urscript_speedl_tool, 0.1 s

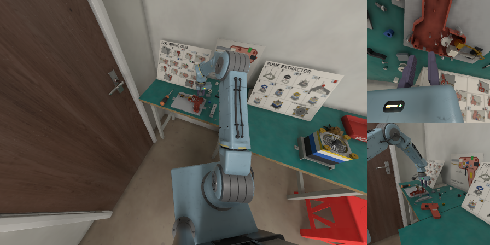R 113 621 692, 0 100 1, -99 0 -15, 26. Head -9 55. Camera 688, 0 82 57, 100 0 0

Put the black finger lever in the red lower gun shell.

speedl(in_tool([0.014, -0.249, 0.017, 0.03, 0.07, -0.09]), a=5)
rq_move(175)
set_head([0.00, 0.00])
